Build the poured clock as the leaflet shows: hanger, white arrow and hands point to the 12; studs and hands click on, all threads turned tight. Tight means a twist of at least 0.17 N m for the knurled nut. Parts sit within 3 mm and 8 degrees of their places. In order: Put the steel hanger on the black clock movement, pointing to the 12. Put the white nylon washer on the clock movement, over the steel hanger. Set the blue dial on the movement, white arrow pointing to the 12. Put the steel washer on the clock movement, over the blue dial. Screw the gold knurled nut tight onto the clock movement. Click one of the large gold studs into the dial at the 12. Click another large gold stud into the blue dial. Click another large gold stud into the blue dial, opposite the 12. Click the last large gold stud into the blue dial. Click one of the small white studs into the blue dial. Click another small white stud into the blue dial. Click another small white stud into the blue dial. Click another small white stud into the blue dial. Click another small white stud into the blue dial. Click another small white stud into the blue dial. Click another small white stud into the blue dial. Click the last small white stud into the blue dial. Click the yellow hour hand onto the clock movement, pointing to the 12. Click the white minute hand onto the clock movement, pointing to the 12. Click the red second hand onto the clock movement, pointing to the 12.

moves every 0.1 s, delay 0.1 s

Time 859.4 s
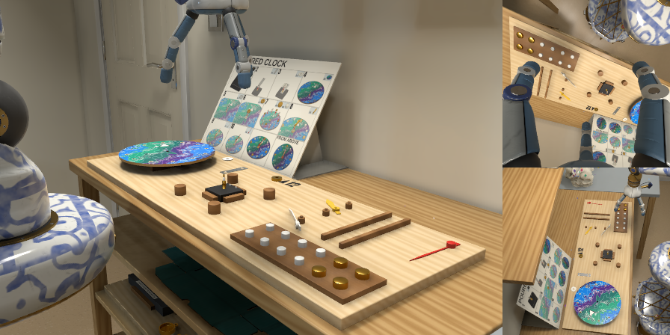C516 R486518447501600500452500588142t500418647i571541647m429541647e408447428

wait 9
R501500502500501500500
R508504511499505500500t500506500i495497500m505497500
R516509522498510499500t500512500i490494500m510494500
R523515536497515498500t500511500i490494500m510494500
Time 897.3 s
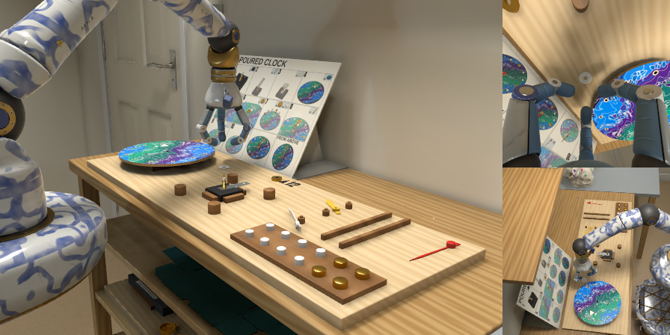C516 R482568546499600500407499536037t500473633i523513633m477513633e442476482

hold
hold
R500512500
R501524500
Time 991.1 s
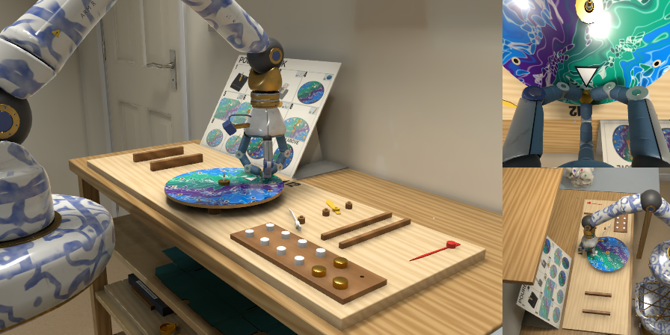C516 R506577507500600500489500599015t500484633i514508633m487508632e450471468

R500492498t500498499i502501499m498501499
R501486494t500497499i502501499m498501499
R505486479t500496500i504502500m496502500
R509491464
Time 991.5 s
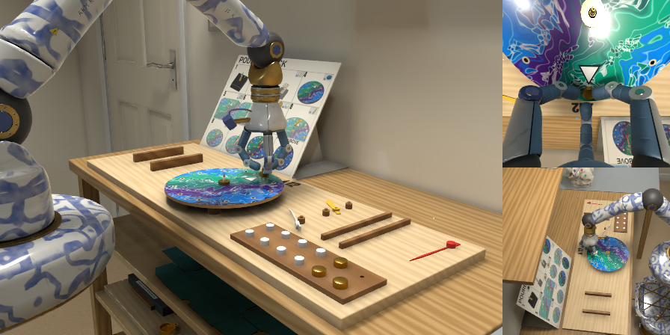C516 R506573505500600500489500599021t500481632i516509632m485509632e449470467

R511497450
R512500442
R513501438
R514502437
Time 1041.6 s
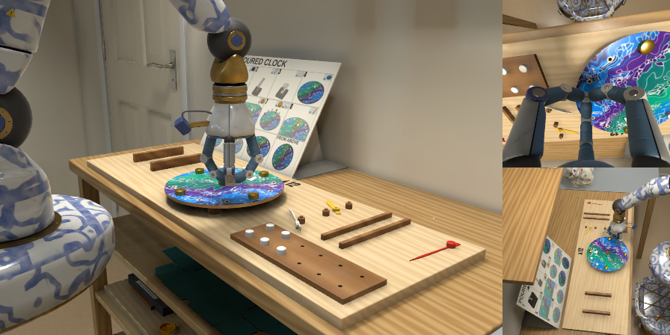C516 R488569470501600500502500600008t500488632i511506632m489506632e432453445

R460500552500505500500
R462500550501505501500
R465500545501505501500
R473503535501505501500
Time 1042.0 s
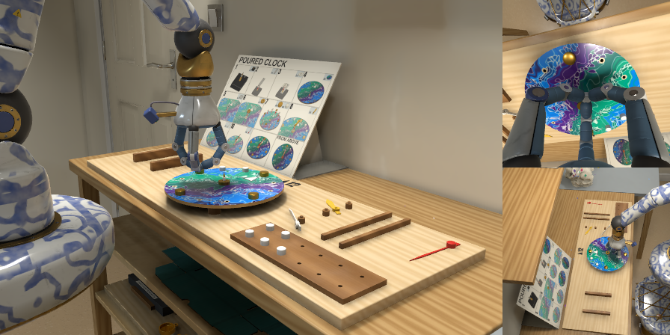C516 R471568492501600499509501600008t500488632i511506632m489506632e427453451

R482508523501504500500
R491509512
R496505504t500511492i483490486m516490487
R499501501t500510493i485491488m514491489
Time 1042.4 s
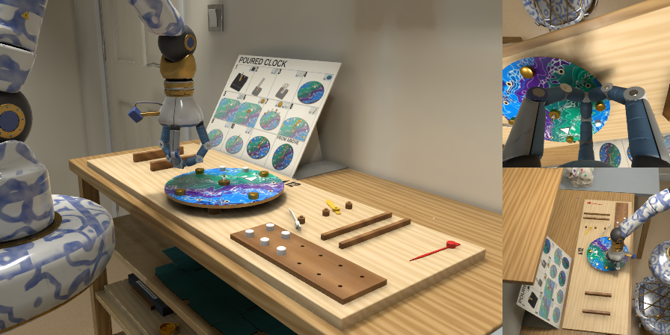C516 R463571503501600500515500599008t500488632i511506632m489506632e426454456

hold
Rm514492488
R501502500
R500505500
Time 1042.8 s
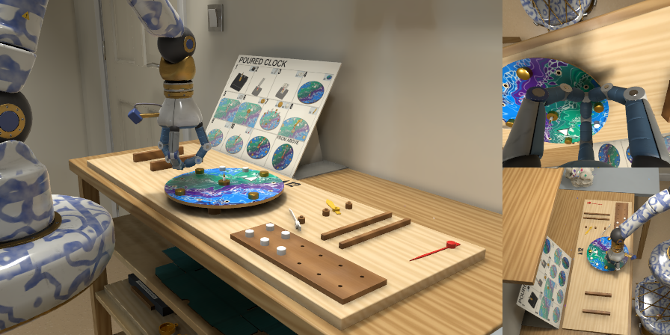C516 R463571504500600500515500599008t500488632i511506632m489506632e426454456

R500509500
R500513500
R500513499
R500508500
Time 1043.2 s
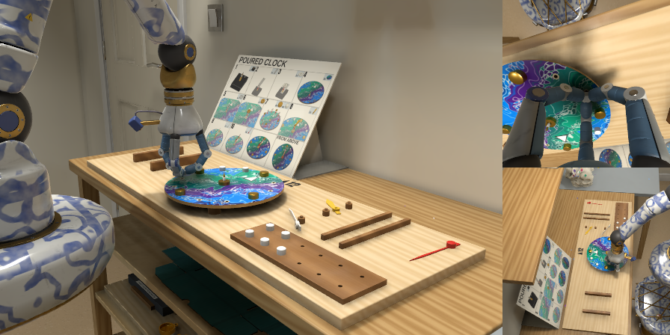C516 R463576504500600500515500599008t500488632i511506632m489506632e428455458

R500504500
hold
Rt500511492i483490486m516490487
Rt500513490i481489483m518489484
Rt500515489i479488481m520488482
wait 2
R500503499
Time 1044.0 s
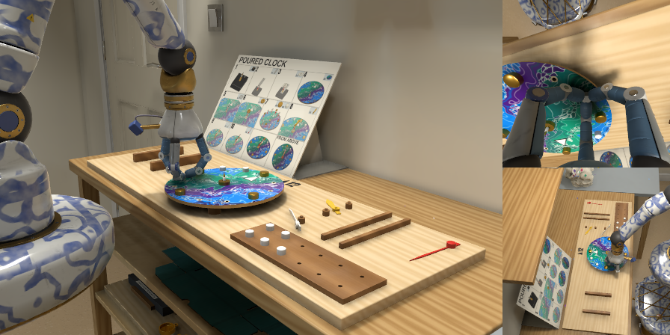C516 R463577504501600501515499599008t500488632i511506632m489506632e428456459

R500505499
R500507499
R500509499
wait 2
R500502499
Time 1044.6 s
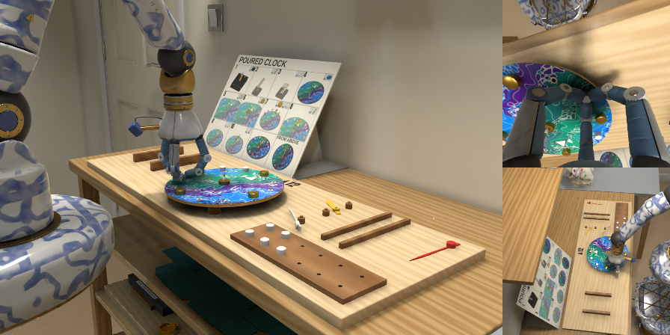C516 R463578504501600501515499599009t500488631i511506632m489506631e429456459

R500498499
R500497499
R500497500t500513490i481489483m518490484
Rt500510492i485492487m514492488
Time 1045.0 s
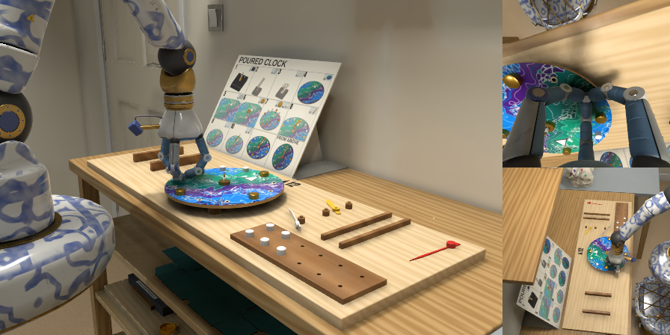C516 R463577503500600501515499599008t500488632i511506632m489506632e428456459

hold
hold
R500500500t500505496i492495494m508496494
R500501500t500501500i499500500m501500500
Rt500499500i501500500m499500500
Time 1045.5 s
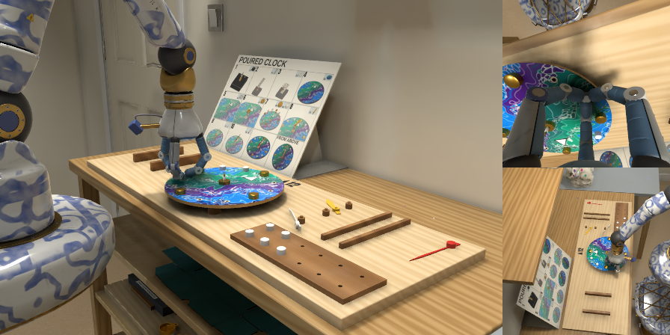C516 R463577504500600501515499599008t500488632i511506632m489506632e428456459

R500499499t500498500i501501500m499501500
R500492500t500498499i502501499m498501499
R501484498t500497499i502501499m498501499
R507479488500499500500t500496500i504502500m496502500
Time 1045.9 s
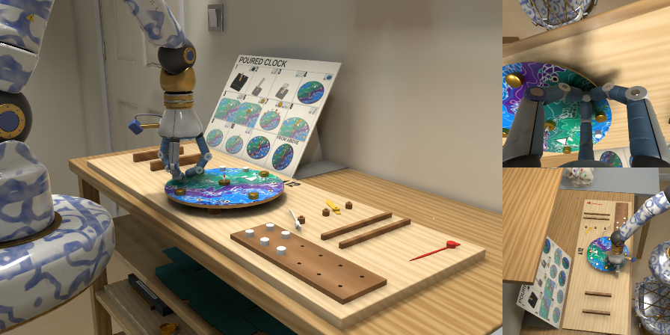C516 R463576503500600500515500599012t500486632i512507632m488507632e428455458

R515480476500498501500
R524487462500496501500t500498501
R530496452499494500500
R533501447499494500500
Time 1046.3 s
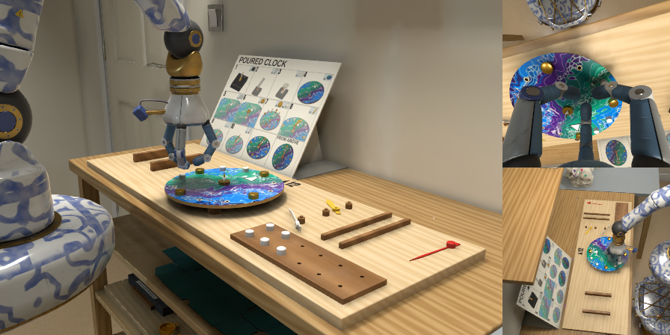C516 R468568494500600501511499599020t500482632i516509632m484509632e426452450

R533502445500494500500
R533501445500494500500
R533501446499494500500
R533504446499495499500
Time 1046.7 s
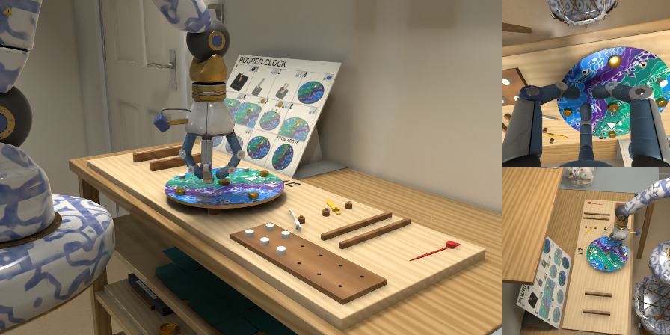C516 R482569471500600501502499600021t500482633i516509633m484509632e429451443

R533506446499495499500e518504494
R533507446499494500500
R534509446499494500500
R534510446500496499500
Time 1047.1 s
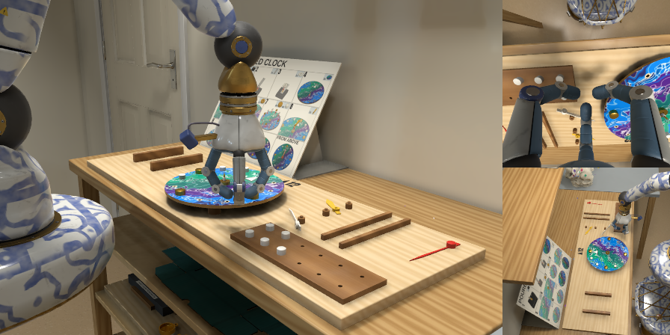C516 R495571448499600500494500600021t500482633i516509633m484509632e437453439

R532510448500497499500
R525514459
R518519471
R509518485
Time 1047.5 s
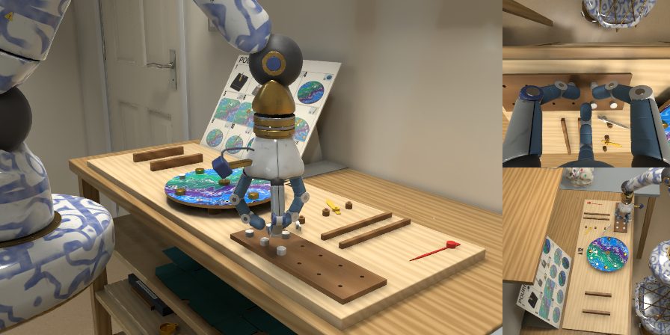C516 R507576426499600501489499599021t500482633i516509633m484509632e448458433

R503513495
R500507500
hold
hold
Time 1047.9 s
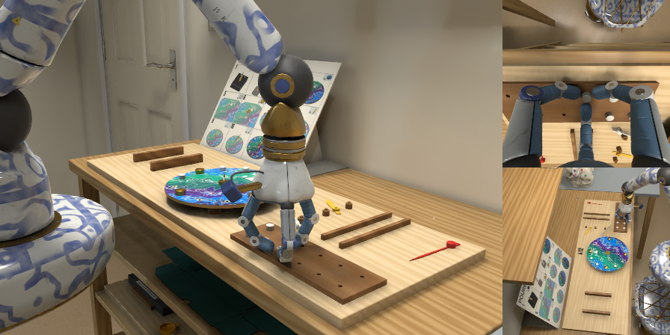C516 R510581422500600500489500599021t500482633i516509633m484509632e454461431

hold
Rt500505500i496498500m504498500
R501500501
Rt500505500i496498500m504498500
Rt500504500i496498500m504498500
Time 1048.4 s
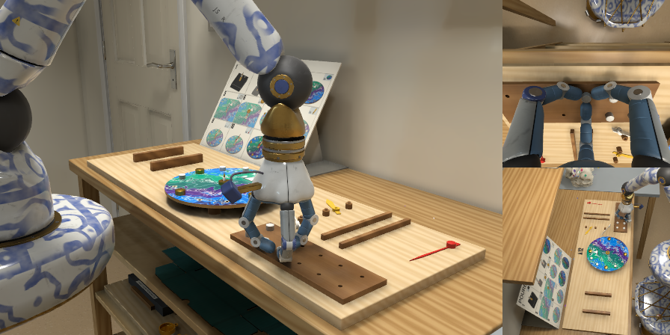C516 R510581423500600500489500599015t500485633i514508633m486508632e454461432

Rt500502500i496498500m504498500
Rt500500499i499500500m501500500
Rt500506495i491495493m508495493
R500500500t500513490i484491485m516491486
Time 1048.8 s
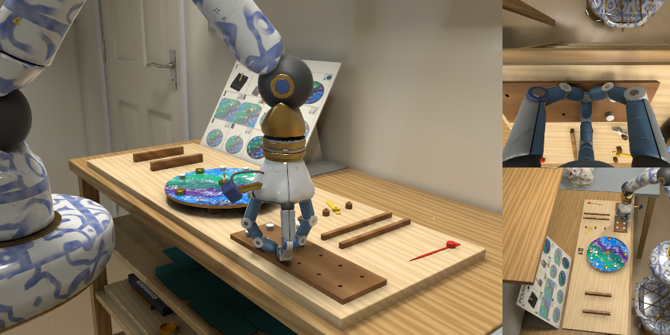C516 R510581423500600500489500599011t500487633i512507634m488507633e454461432

Rt500516488i479488480m520488481
Rm520489482
hold
hold
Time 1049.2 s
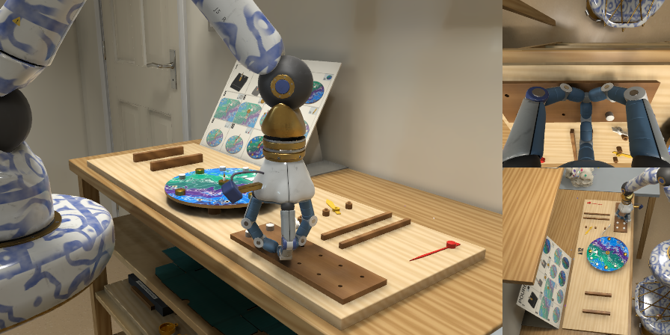C516 R510581423500600500489500599008t500488632i511506632m489506632e454461432

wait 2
R500499500
R500497500
R500492500
R500485500
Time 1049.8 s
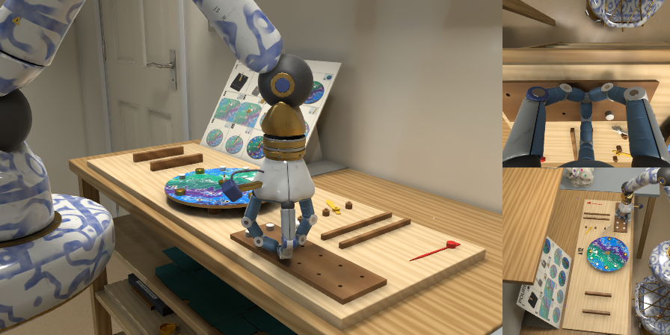C516 R510581423500600500489500599008t500489632i511507632m489506632e453461432

R495481507
R487480518
R477484530500502500500
R470491540500504500500
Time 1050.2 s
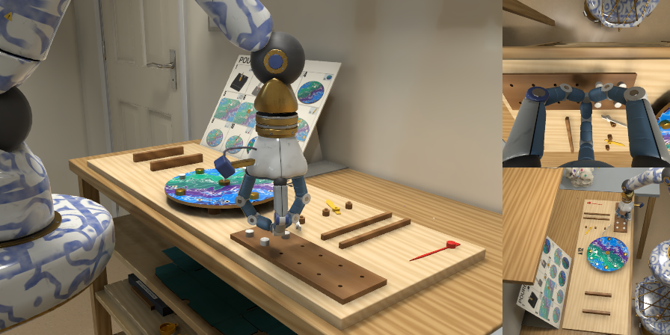C516 R506573428500600500490500599008t500489632i511507632m489506632e447457433

R465497546500505500500
R464499547500505501500
R465499547500505501500
R464499547500505501500
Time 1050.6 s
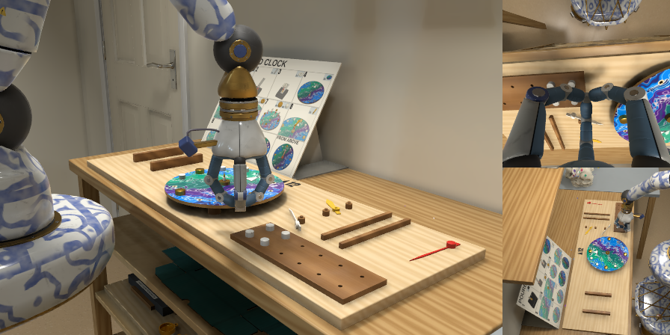C516 R492572447501600500497500600008t500489632i511507632m489506632e436453438

R464499548500505501500
R464499547500505501500
R465499547501505501500
R465499547501505500500
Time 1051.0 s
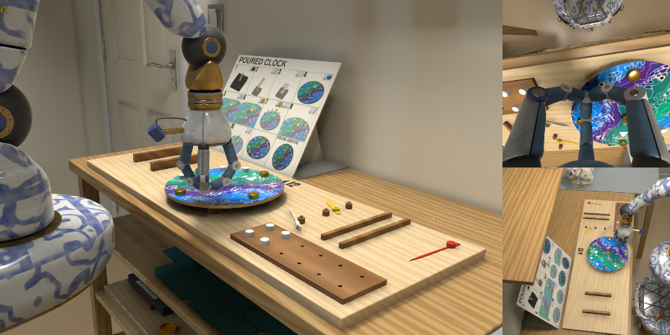C516 R477571468500600499504501600008t500489632i511507632m489506632e428451442

R466499545501505500500
R469499541500505501500
R475500533500505501500
R483502524501504501500
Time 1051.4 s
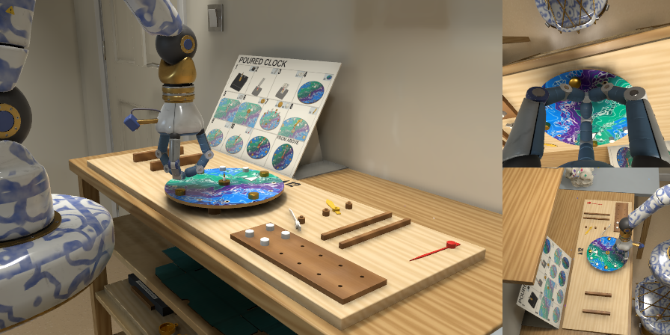C516 R464571486501600499512501599008t500489632i511507632m489506632e423450446

R490502514501503500500
R496501506
R499500502501500501500
hold
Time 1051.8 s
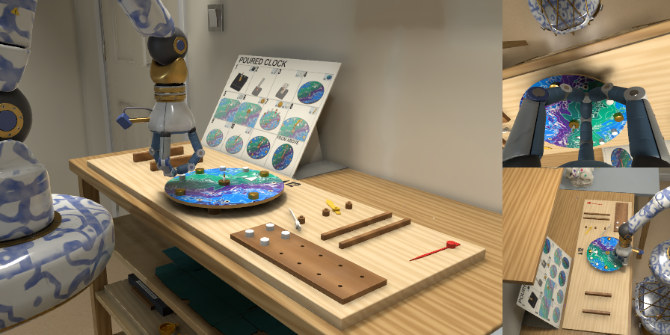C516 R460571491501600500515500599008t500489632i511507632m489506632e423451449

hold
hold
R500503499
R500507498
R501512498
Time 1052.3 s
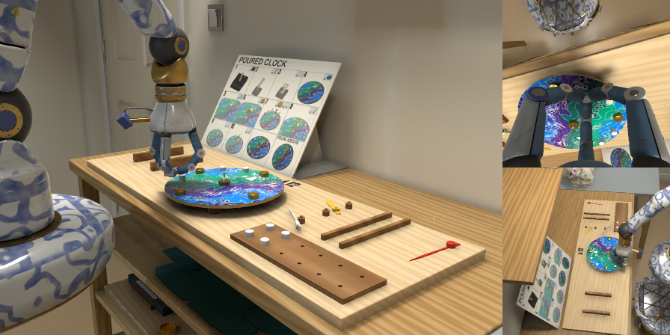C516 R460572491500600500515500599008t500489632i511507632m489506632e423451449

R501514499
R500511499
R500505500
R500502500500500499500
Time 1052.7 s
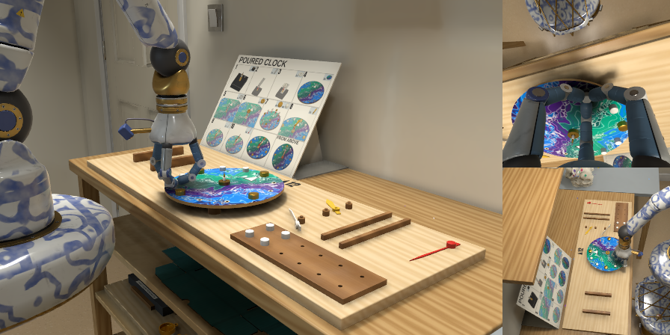C516 R461577491500600500515500599008t500489632i511506632m489506632e426452452

hold
hold
R500503499
R500505499
R500507499
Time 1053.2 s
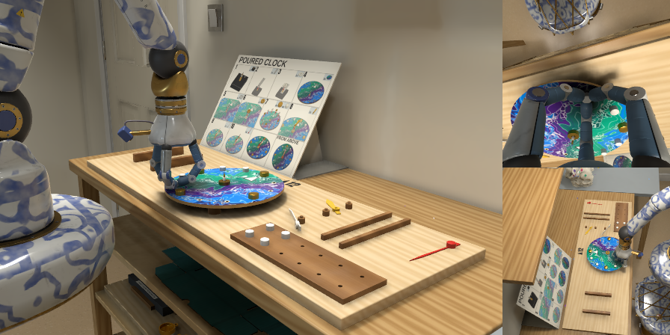C516 R461577491501600500515499599009t500489631i511507632m489507631e426452452

R500508499
hold
hold
R500502500
R500497500
